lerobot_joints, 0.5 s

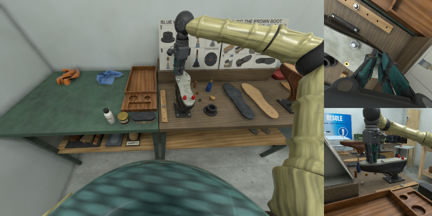R joints 109 28 86 96 107 93 -46, 732 -7 162, 0 0 -100, 92 40 0, 12. Torso joints 456. Camera 128 10 502, 66 9 -75, 13 -99 0
{"j1.pos": 109.1, "j2.pos": 28.4, "j3.pos": 85.8, "j4.pos": 96.3, "j5.pos": 107.4, "j6.pos": 93.1, "j7.pos": -45.8, "grip.pos": 11, "t1.pos": 456.0}

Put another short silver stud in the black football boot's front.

{"j1.pos": 113.3, "j2.pos": 27.9, "j3.pos": 80.0, "j4.pos": 96.2, "j5.pos": 110.7, "j6.pos": 89.3, "j7.pos": 13.0, "grip.pos": 0, "t1.pos": 454.9}
